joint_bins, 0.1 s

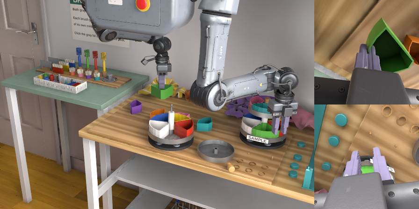R joints -12 -3 23 105 43 -94 75, 290 -427 143, 1 0 -100, -63 78 0, 24. L joints 37 17 -38 55 -73 -54 36, 521 194 125, 0 0 -100, -86 -52 0, 2. Torso joints 757. Base. Camera -1079 -630 830, 81 43 -41, 47 -88 1

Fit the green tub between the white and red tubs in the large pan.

128 128 128 128 128 128 128 66 126 128 124 135 124 127 124 1 128 128 128 128
